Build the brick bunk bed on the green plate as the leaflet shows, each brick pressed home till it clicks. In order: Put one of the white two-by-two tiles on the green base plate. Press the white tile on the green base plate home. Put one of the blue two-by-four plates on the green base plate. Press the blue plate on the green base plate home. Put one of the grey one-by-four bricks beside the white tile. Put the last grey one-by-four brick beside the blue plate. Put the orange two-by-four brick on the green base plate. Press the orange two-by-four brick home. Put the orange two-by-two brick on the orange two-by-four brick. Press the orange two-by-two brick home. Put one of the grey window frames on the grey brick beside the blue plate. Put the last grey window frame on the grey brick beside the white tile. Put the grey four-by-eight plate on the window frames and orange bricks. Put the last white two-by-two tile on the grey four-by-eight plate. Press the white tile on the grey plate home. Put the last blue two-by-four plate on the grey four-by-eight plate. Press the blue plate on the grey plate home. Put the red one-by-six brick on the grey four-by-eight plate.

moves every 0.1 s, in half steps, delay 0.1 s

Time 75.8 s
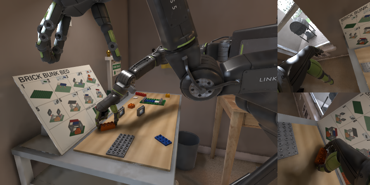C515 R462582407500600501411501454039t515509624i515583626m506544570r490540562l479539556e532507472 L473504326501600500599499511096t515512623i521394624m504394625r487393622l472396602e535516342

R509444511502502501500t501517498i501484498m500500498l500501499e509470516
R527434539500510500500t501518498i501483498r500500498l500500499e529464543
R546438572500516500500t501519498i501481498l500500499e554470567
R558456594500520500500e570480576
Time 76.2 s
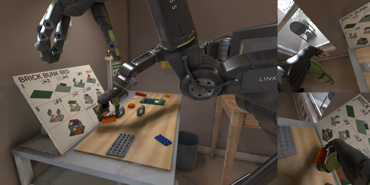C515 R465572411500600501410500457039t515510624i515583625m506544568r490541560l478540555e535502477 L473504326501600500599499511096t515512623i521394624m504394625r487393622l472396602e535516342

R560470600500522500500t502521497i502479497m500500499r500501499l500501499
R564488603499524497500
R562492602499524497500t502523497i502477497m500500498r500501499
R561496603500524500500t501524497i502476496r500500499l501500499
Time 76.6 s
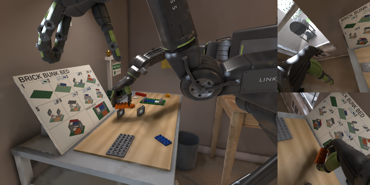C515 R477566433500600500404500473038t516510624i515583625m506544567r490542559l478541554e553500493 L473504326501600500599499511096t515512623i521394624m504394625r487393622l472396602e535516342

R561498603500524500500t501526497i502475496m500501498
R564498603501524498500t501527496i502473495r499500498
R564498603501524498500
R563500604500524500500t502529495i503471495m500500499r500501499l500501499
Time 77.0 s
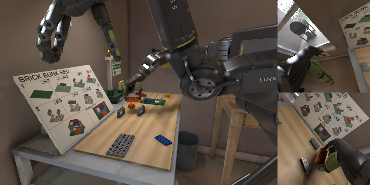C515 R491565456500600500400500491039t515510625i515583625m506545564r490542558l479541553e575502504 L473504326501600500599499511096t515512623i521394624m504394625r487393622l472396602e535516342

R561498603500524500500t502530494i504470494r500501499
R561498603500524500500
R561500603500524500500e595512498
R561504603501524498500e590514495
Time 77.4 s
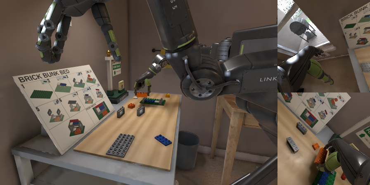C515 R504565479500600500400500509038t516511624i515583625m506545564r490543557l478542552e597504508 L473504326501600500599499511096t515512623i521394624m504394625r487393622l472396602e535516342

R559510599500524500500e574514490
R554524592500522500500
R544538575500518500500
R528546545503510499500
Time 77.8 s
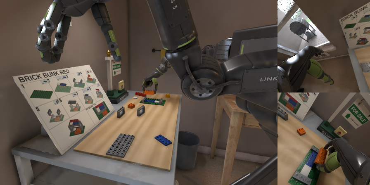C515 R517568501500600500404500527038t516511624i516583625m506545564r490543557l478542552e615506506 L473504326501600500599499511096t515512623i521394624m504394625r487393622l472396602e535516342

R511540517503504499500
R502524501
hold
hold
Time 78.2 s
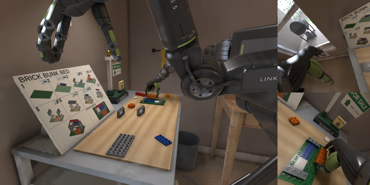C515 R520577507500600501405500531038t516511624i516583625m506545564r490543557l478542552e616506506 L473504326501600500599499511096t515512623i521394624m504394625r487393622l472396602e535516342

R502496497
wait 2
R502496497
R504496491500498500500
R505498489500496500500
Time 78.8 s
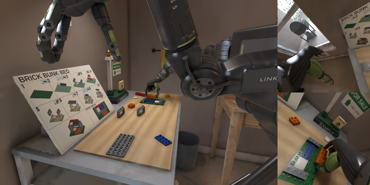C515 R521577507500600501405500531038t516511624i516583625m506545564r490543557l478542552e616506506 L473504326501600500599499511096t515512623i521394624m504394625r487393622l472396602e535516342

R503502492
R502504497
R498504499
R498502499
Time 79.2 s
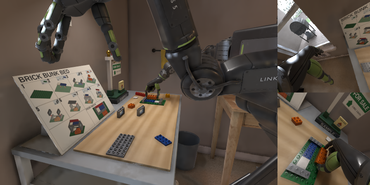C515 R521578506501600501405500530038t516511624i516583625m506545564r490543557l478542552e616506506 L473504326501600500599499511096t515512623i521394624m504394625r487393622l472396602e535516342

R501500498
hold
R501498498
hold
R501498496
hold
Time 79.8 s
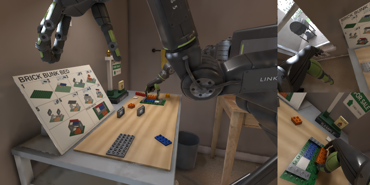C515 R520579506500600501405500530038t516511624i516583625m506545564r490543557l478542552e615506506 L473504326501600500599499511096t515512623i521394624m504394625r487393622l472396602e535516342

R502500497
R503502499
R503506499
R506510499e503506499
